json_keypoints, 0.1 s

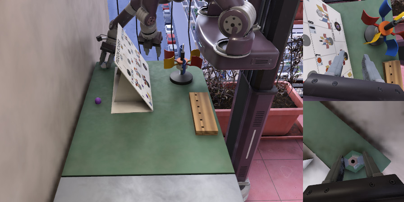R 616 -300 18, 32 43 -84, 79 -62 -1, 47. L 340 -73 206, -12 -39 -91, -95 32 -1, 46. Base. Camera 357 1053 781, 0 -79 -61, -100 1 -1
{"right": {"points": [577.5, -351.7, 119.2, 589.8, -279.7, 18.2, 643.0, -321.3, 17.6]}, "left": {"points": [354.6, -26.3, 315.2, 309.0, -62.7, 205.3, 371.3, -83.6, 206.0]}, "base": [0.0, 0.0, 0.000]}

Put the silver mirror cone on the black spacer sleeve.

{"right": {"points": [575.1, -353.8, 139.2, 589.6, -283.5, 38.2, 638.0, -321.4, 37.5]}, "left": {"points": [354.5, -26.3, 315.2, 309.1, -62.7, 205.3, 371.4, -83.6, 206.1]}, "base": [-0.1, 0.1, 0.000]}
